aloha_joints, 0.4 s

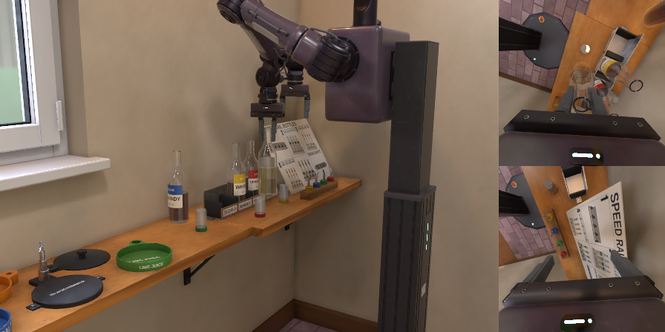R joints 136 55 -134 109 -78 21 56, 455 -311 313, 0 0 -100, 98 -17 0, 110. L joints 124 14 -119 117 -58 20 117, 378 24 260, 0 0 -100, 96 29 0, 30. Torso joints 801. Base. Camera -502 1476 496, 54 -82 -19, -84 -55 0
[2.157, 0.246, -2.078, 2.044, -1.007, 0.351, 2.043, 0.27, 2.370, 0.968, -2.344, 1.904, -1.354, 0.368, 0.981, 1.00, 0.801, 0.000, 0.000, 0.000]

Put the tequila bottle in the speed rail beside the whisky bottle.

[2.320, 0.352, -2.174, 2.123, -0.949, 0.431, 1.377, 0.00, 2.371, 0.969, -2.345, 1.904, -1.355, 0.368, 0.980, 1.00, 0.800, 0.000, 0.000, 0.000]
